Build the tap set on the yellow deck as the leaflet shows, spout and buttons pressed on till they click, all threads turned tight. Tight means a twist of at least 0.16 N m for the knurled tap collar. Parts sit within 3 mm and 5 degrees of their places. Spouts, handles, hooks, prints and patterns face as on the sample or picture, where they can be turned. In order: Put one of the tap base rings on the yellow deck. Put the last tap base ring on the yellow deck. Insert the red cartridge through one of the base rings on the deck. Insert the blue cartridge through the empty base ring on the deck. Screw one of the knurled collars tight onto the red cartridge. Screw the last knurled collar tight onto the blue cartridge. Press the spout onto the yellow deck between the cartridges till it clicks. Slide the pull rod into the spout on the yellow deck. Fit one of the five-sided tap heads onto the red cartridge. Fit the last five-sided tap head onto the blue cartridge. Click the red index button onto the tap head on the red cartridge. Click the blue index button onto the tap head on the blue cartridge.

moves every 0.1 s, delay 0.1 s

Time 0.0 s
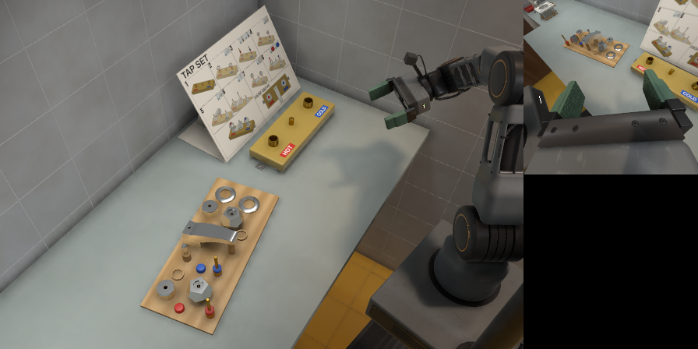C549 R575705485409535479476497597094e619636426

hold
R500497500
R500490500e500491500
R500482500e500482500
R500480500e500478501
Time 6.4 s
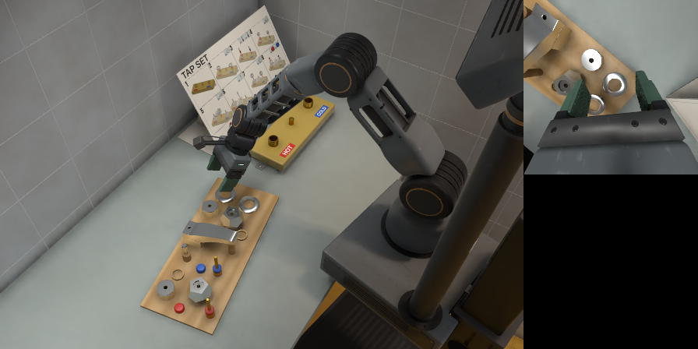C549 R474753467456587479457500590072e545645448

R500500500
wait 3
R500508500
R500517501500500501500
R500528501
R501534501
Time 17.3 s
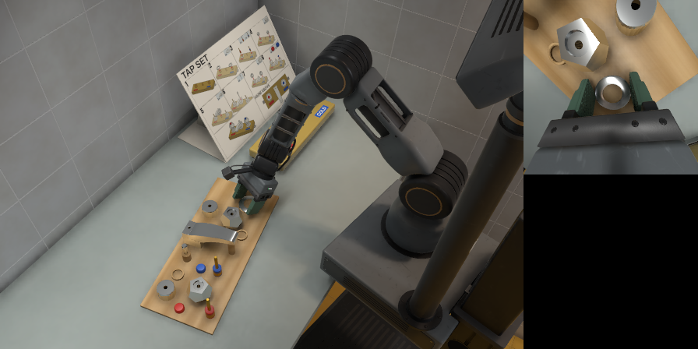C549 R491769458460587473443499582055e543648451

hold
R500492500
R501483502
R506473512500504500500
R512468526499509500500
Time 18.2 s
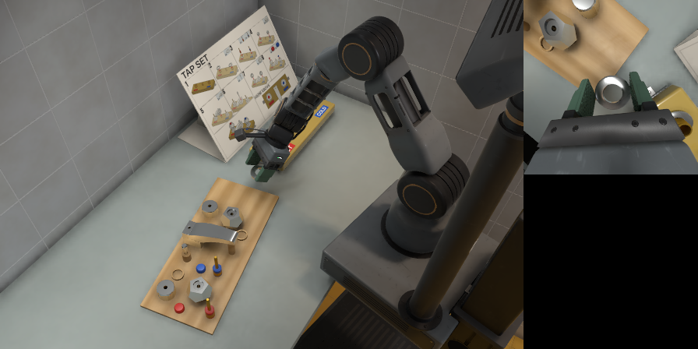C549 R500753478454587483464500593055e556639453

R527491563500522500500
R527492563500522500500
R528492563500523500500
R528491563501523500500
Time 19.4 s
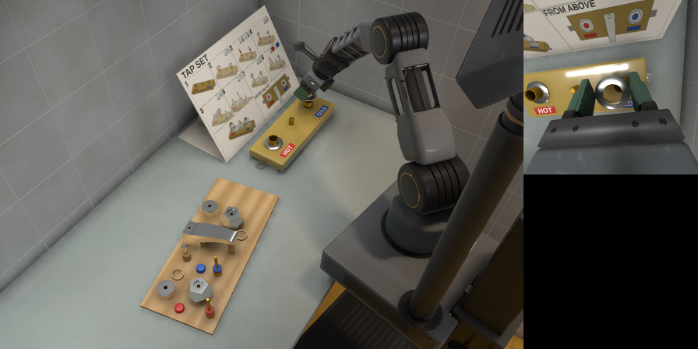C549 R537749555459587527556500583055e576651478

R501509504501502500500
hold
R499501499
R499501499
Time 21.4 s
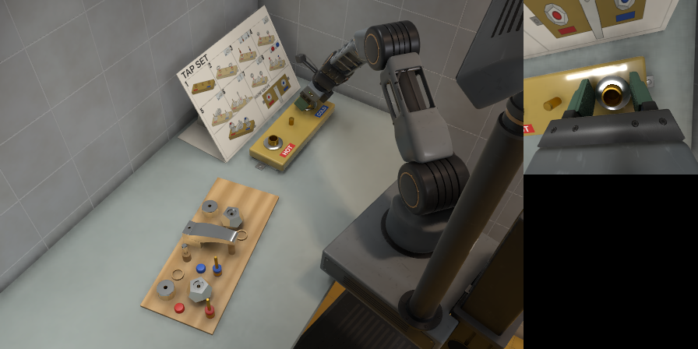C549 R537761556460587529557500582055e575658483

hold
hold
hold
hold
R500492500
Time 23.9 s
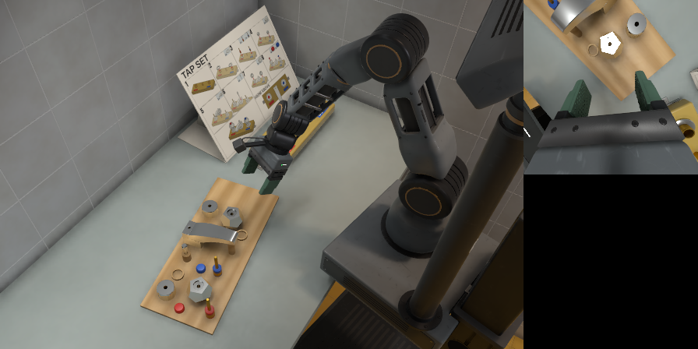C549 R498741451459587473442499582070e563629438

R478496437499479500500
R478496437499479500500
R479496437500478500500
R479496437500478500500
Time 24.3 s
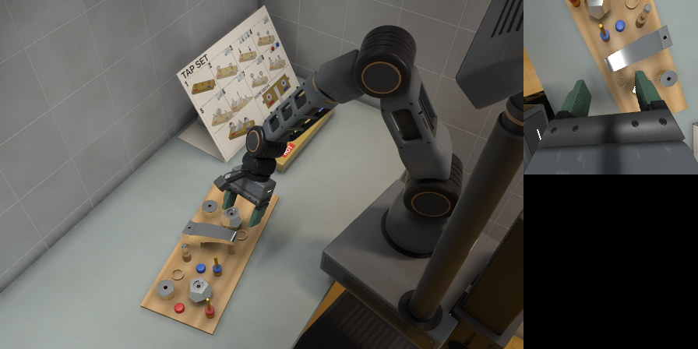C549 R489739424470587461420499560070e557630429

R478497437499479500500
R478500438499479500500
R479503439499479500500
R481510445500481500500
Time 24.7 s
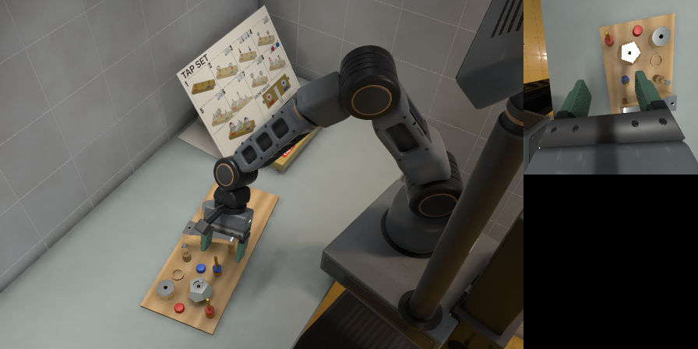C549 R480738397484587454405499531070e549634419

R484516455500485500500
R490517472499491501500
R495515488499496501500
R498509497
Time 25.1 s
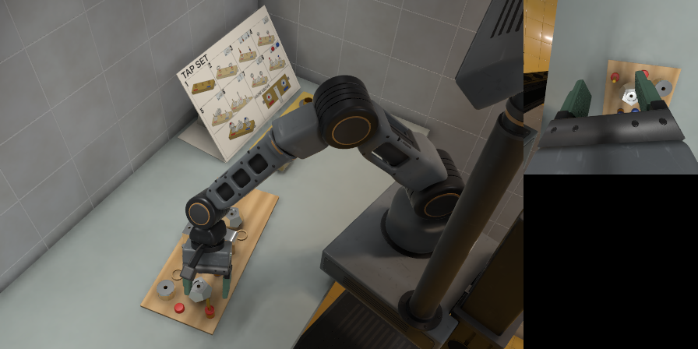C549 R473744378495587452400499509070e539642411

hold
R500500500500500500500
hold
hold
hold
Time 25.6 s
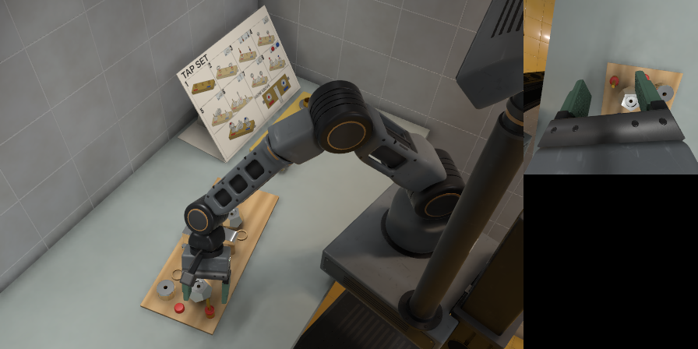C549 R473746377495587451400499508070e538644411

hold
R500508501500500500460
R500517501500500500460
R499528501500500500460
R499534501
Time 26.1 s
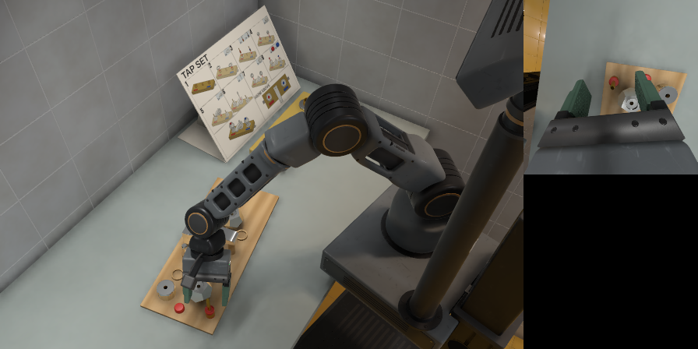C549 R473751377495587451400499508070e536646410

R500528500500500500460
R500517500
R501507500
hold
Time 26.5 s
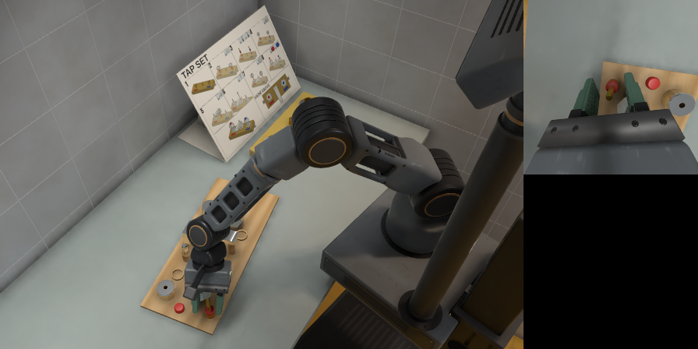C549 R473761377495587451400499508037e531652410

hold
R500500500
hold
hold
hold
R500500500500500500471
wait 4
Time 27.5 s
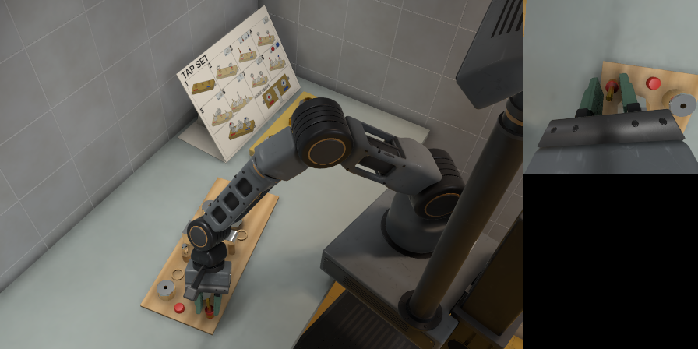C549 R473761377495587451400499508026e530653410

hold
hold
hold
hold
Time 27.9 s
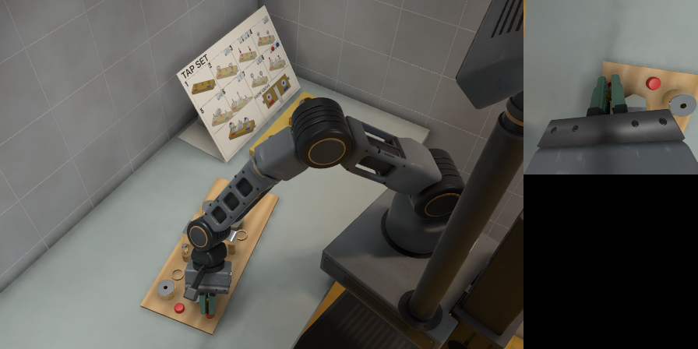C549 R473761377495587451400499508007e530653410

hold
R500493500
R500483501
R501468503
R502457508500503500500
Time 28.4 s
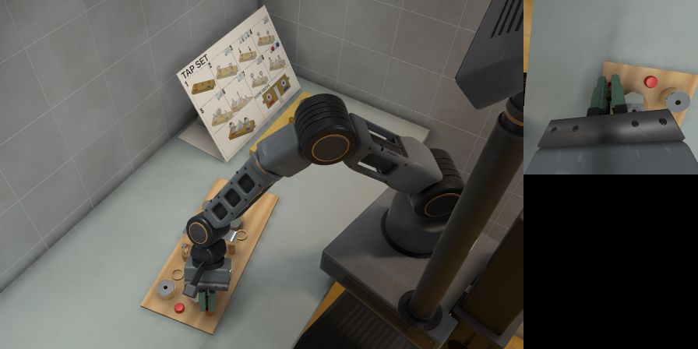C549 R473757378495587451400499508007e532651410

R507461526500509499500
R513470546500516499500
R515482558499520500500
R516489562500521500500
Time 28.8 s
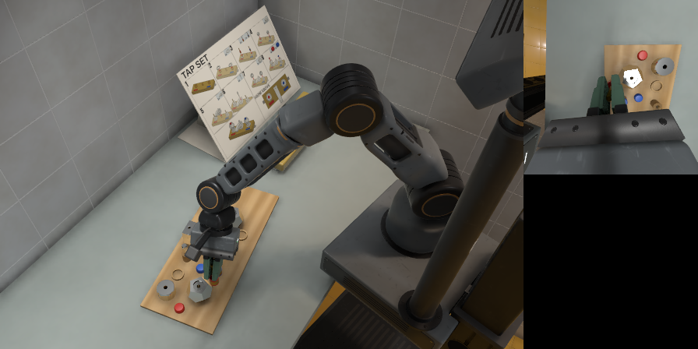C549 R476741392487587453403499525007e542639416

R516494563500521500500
R517497563500521500500
R517498563501521499500
R516498564501522499500
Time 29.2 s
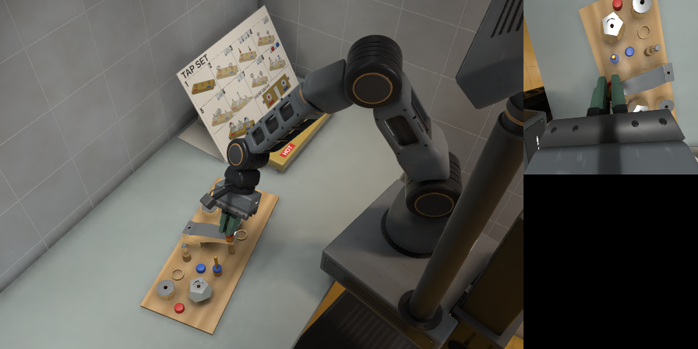C549 R485738422472587460418500557007e554631428

R516498564501522500500
R517498564500522500500
R517498564500522500500
R516498564501521500500
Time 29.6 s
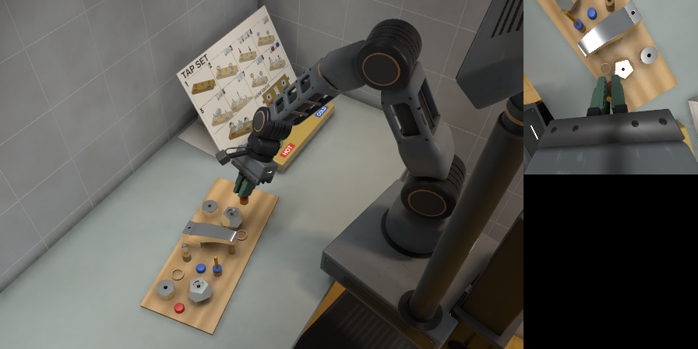C549 R492737450460587470440500580007e561629437

R516498565501521500500
R517498565500522500500
R517498565500522499500
R517499565501522499500
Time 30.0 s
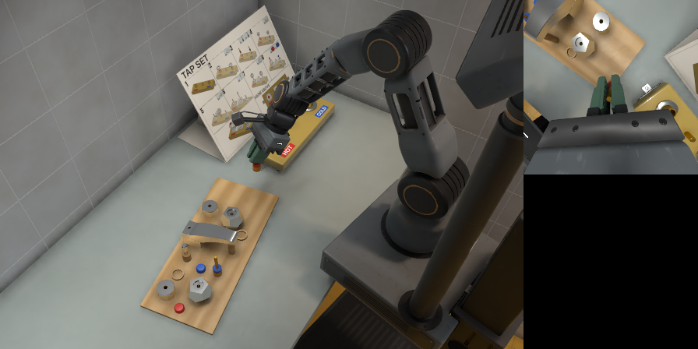C549 R499736474454587482465500594007e565629443

R517502565501522500500
R517506564501521500500
R516512558500519500500
R513517547500516500500
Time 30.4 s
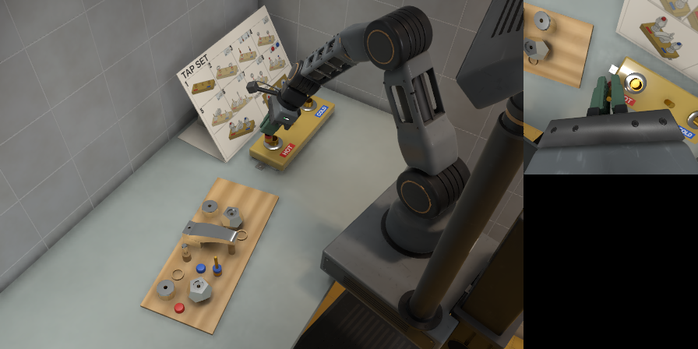C549 R507737501451587498495500600007e568633452

R507518529501510500500
R503516513501505500500
R501510504
hold
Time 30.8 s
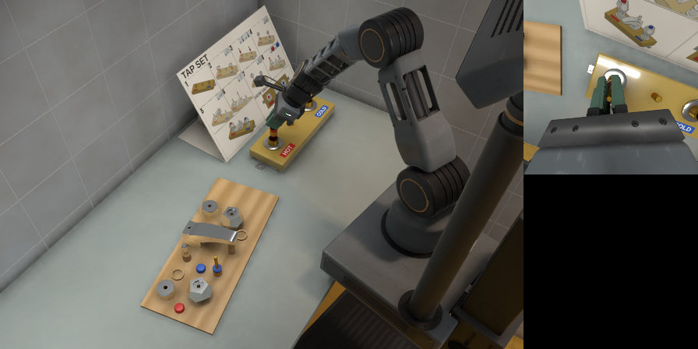C549 R510744512451587504508499600007e567638460

hold
hold
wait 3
R499504500
R499509500
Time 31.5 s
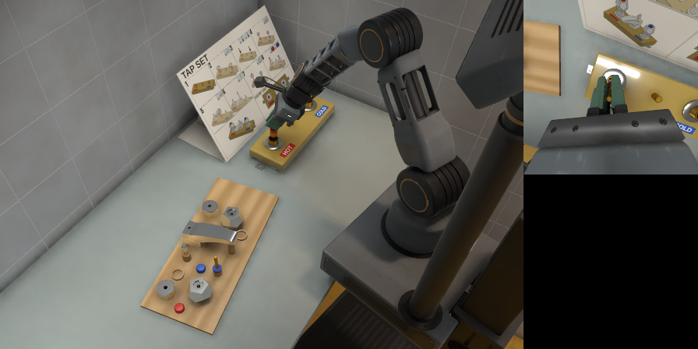C549 R510745512451587505508499600007e566638461

R499512500
R500511501
R500511500500500499500
R500513500
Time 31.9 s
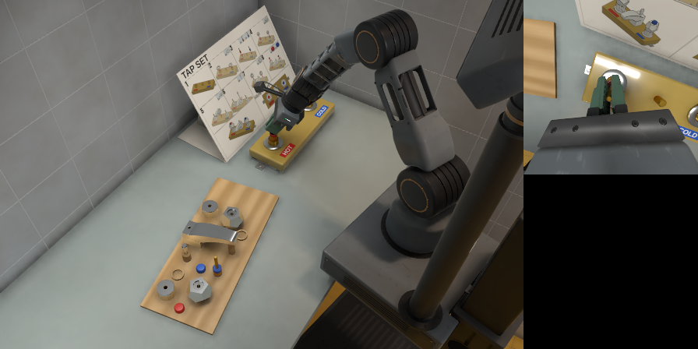C549 R510749512451587505508499600007e565640463

R499515500
R499515500
R499513500
R499513500
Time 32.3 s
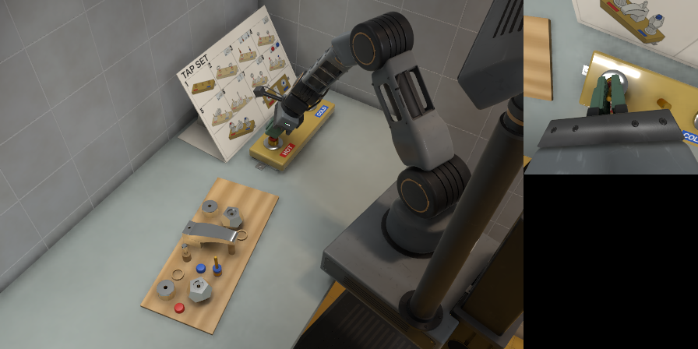C549 R510753512451587505508499600007e563643465

R499514500
R499513500
R499510500
R499506500
R500503500
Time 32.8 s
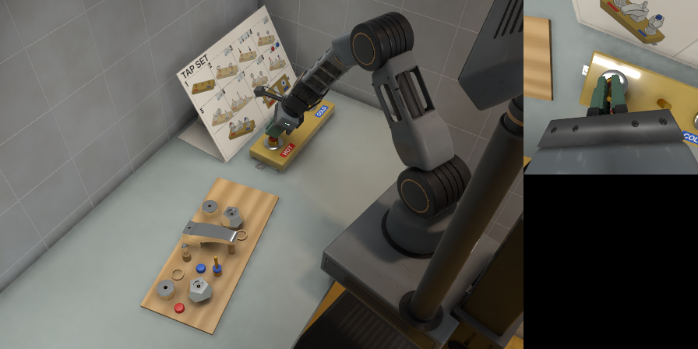C549 R510753512451587504508500600007e564643465

R500500500
hold
hold
R500500500500499500523
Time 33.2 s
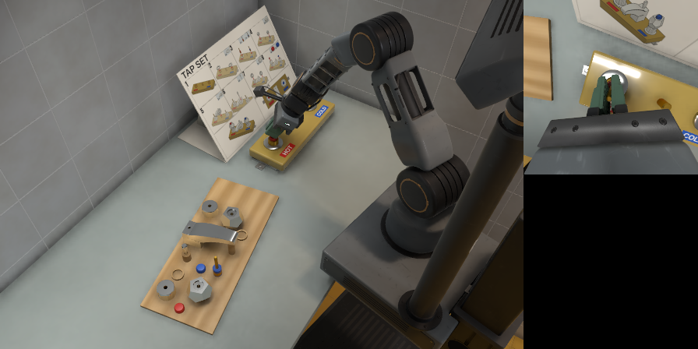C549 R510753512451587504508500600007e564643465

hold
R500500500500500500500
hold
hold
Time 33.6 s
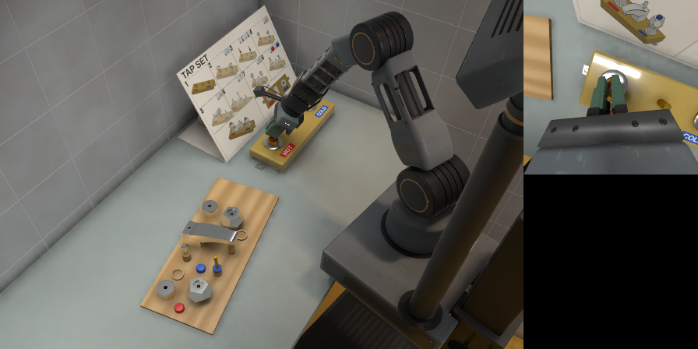C549 R510753512451587504508500600012e564643465

hold
hold
hold
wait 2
R500493500
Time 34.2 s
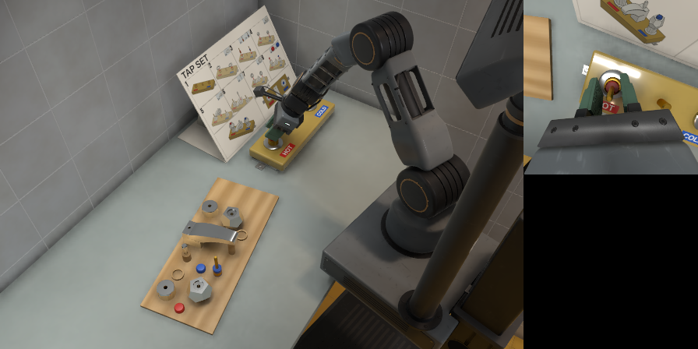C549 R510753512451587504508500600030e564643465

R500483500
R500469500
R500457498
R497450489500497499500
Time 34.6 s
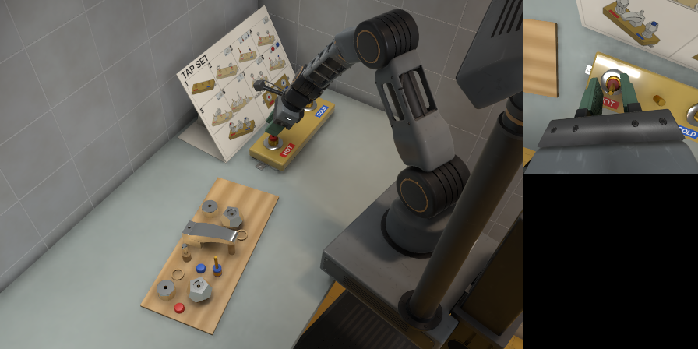C549 R509745512451587504508500600030e566639461

R493451477500494499500
R487465460500491499500
R482483447500488498500
R480496440500486498500
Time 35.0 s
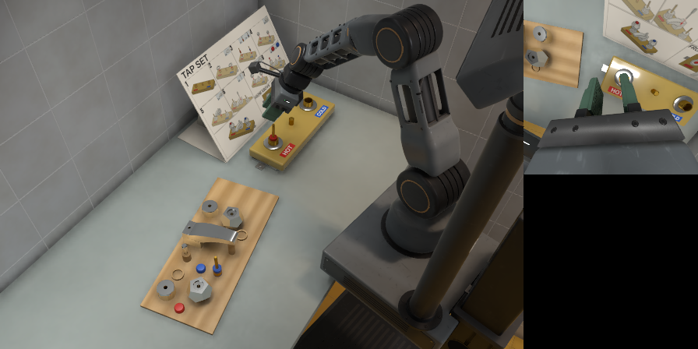C549 R506726502452588501500499600030e571629448

R480503438499485498500
R481507439499485498500
R480509439500485498500
R480509439500485498500
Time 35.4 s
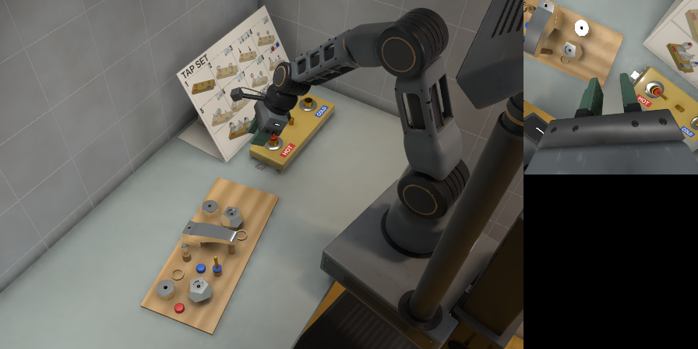C549 R498726476456589491479500598030e570626438

R480509439500485499500
R481510439500485499500
R481510439500486498500
R480510439501486498500
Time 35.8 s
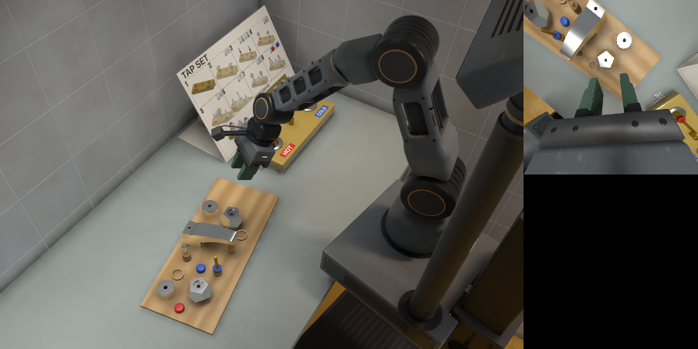C549 R489730450461591483458499591030e565626432

R480511440501485499500
R480514440500485499500
R481517443500486499500
R483522450501488499500
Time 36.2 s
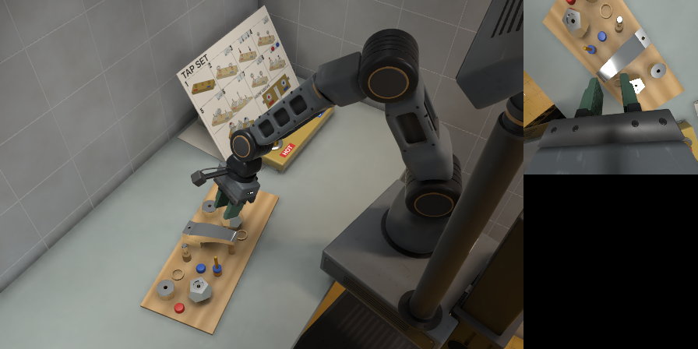C549 R480734423468592476440500580030e557629425

R487525460501491499500
R492523476500494500500
R496517490
R499509498
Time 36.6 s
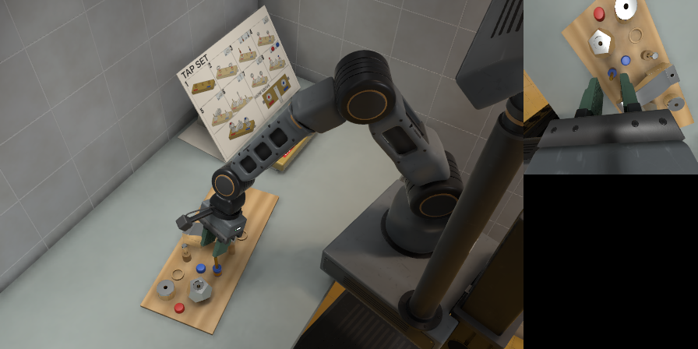C549 R475744406473593474429500570030e547635419

hold
hold
hold
hold
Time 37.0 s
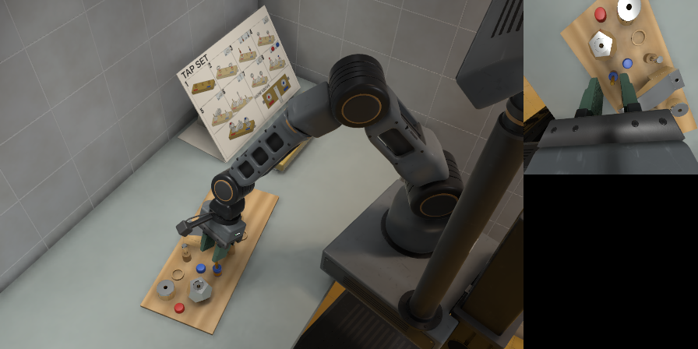C549 R474746406473592473429499570030e545636419

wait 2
R500508500
R500517500
R500528500
R500533500
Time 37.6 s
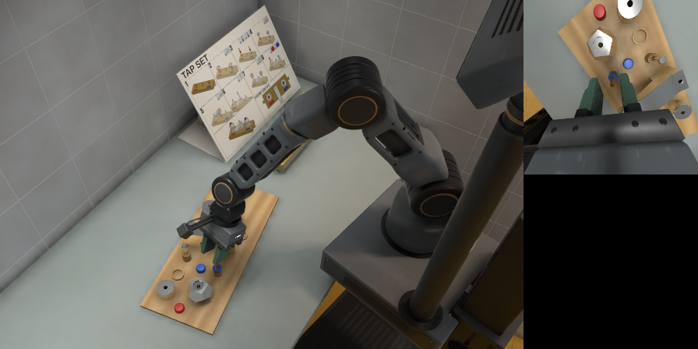C549 R474750405473592473429500570030e543638419

R500528501
R500518501
R500508500500500500500
hold
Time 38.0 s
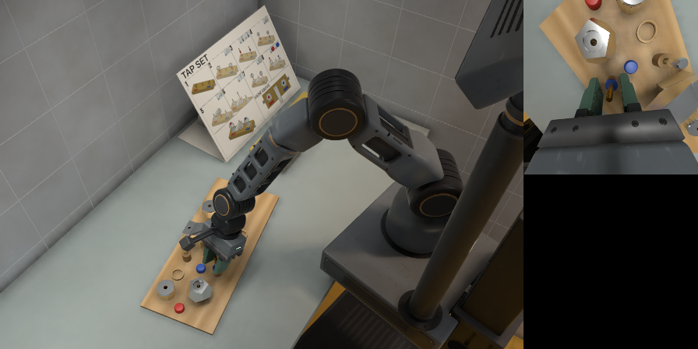C549 R474762406473592473429500570030e536645419

hold
hold
R501500500500500500470
hold
hold
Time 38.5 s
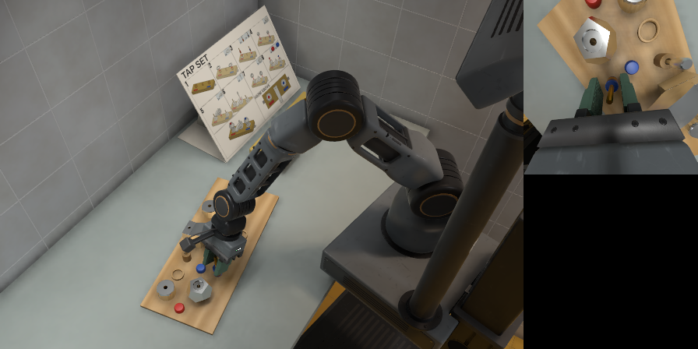C549 R474762405473592473429500570030e536645419

hold
hold
hold
hold
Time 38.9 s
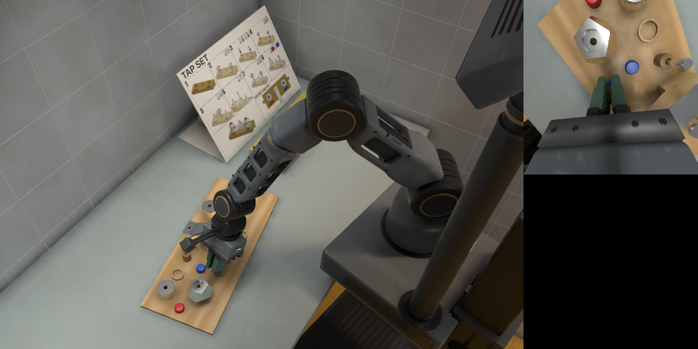C549 R474762405473592473429500570007e536645419

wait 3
R500492501
R500482500
R500467500
R501454502500501500500
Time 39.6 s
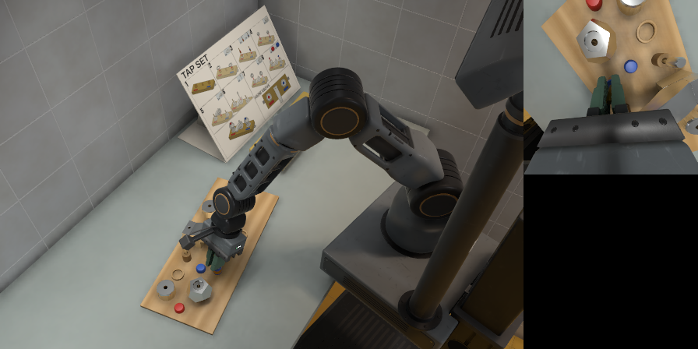C549 R474758406473592473429500570007e538643419

R505447512500504500500
R511449525500508499500
R517462541500513499500
R521478554500518500500
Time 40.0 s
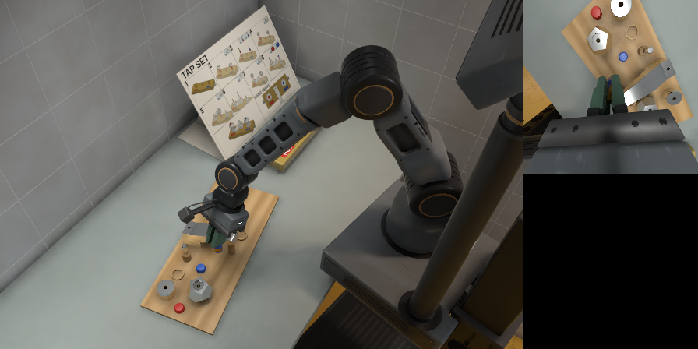C549 R477737411472592475433500574007e553631421

R524490560500520500500
R525497562500521500500
R525501562500521500500
R526503563500521500500
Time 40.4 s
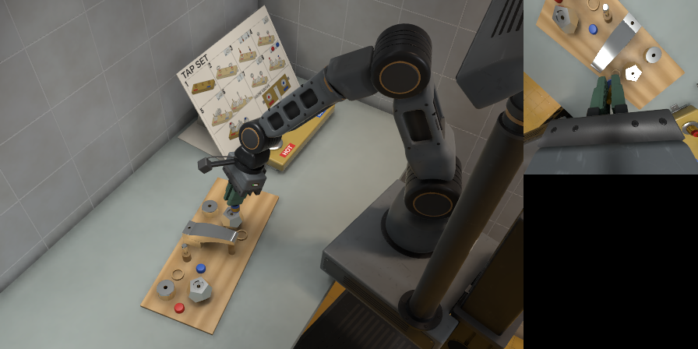C549 R488731439465592484460500592007e566626428

R526503563501521499500
R526503563501521499500
R526503563501521500500
R526503563500522500500
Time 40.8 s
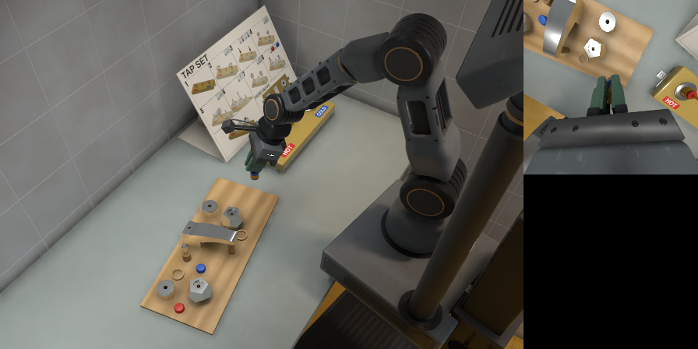C549 R498731462462592494486500599007e569625433

R526503563500522500500
R526504563501521499500
R526503563501521499500
R526503563500521500500
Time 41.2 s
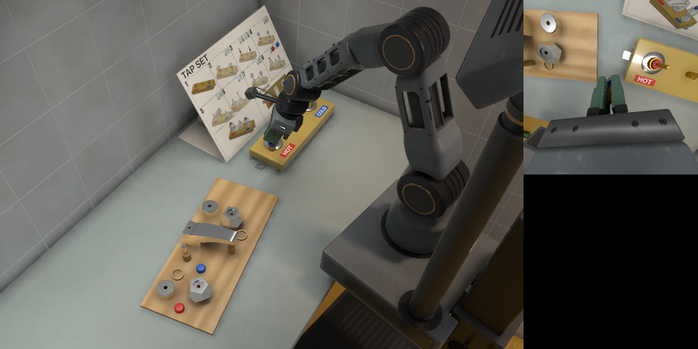C549 R510732489463593506518501598007e571627442

R526503563500521500500
R527503563501521500500
R527503563501521500500
R527504563501521500500
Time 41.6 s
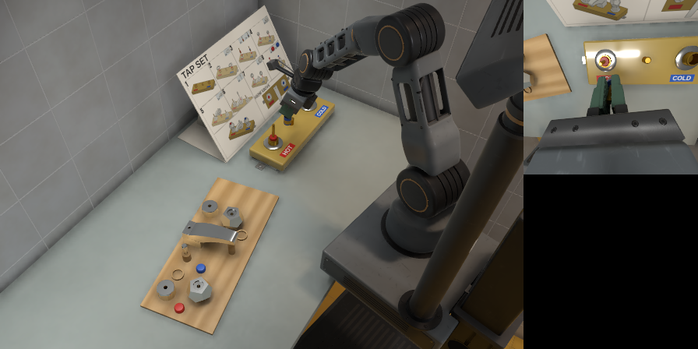C549 R521733516466593517547501588007e573631452

R526507563501521500500
R525510561500521500500
R523516555500518500500
R519521545501515500500
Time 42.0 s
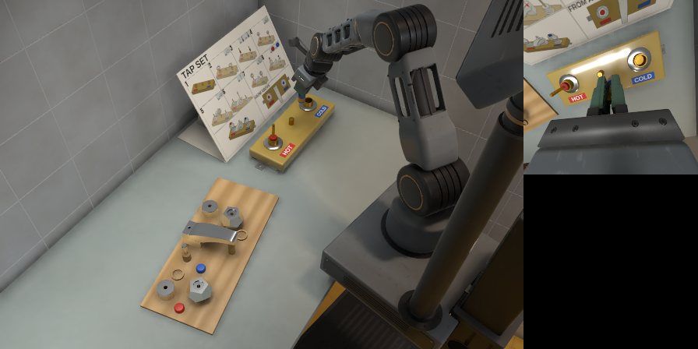C549 R533736542473593526572501570007e574639466

R512521527501510500500
R505517512
R501510504
hold
